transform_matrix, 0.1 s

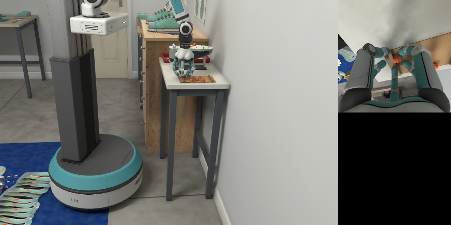R 545 72 847, 0 0 -100, 62 -79 0, 44, tips 0 -30 146, 28 -9 146, 18 24 146, -17 24 146, -29 -9 146. Camera 830 -1531 1379, -20 88 -43, 97 23 3
matrix: 0.788 0.615 -0.001 0.545 0.615 -0.788 -0.003 0.072 -0.003 0.001 -1.000 0.847; gripper: 0.044; thumb: 0.000 -0.030 0.146; index: 0.028 -0.009 0.146; middle: 0.018 0.024 0.146; ring: -0.017 0.024 0.146; little: -0.029 -0.009 0.146

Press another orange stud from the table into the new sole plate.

matrix: 0.788 0.615 -0.001 0.552 0.615 -0.788 -0.003 0.074 -0.003 0.002 -1.000 0.847; middle: 0.018 0.025 0.146; ring: -0.018 0.024 0.146
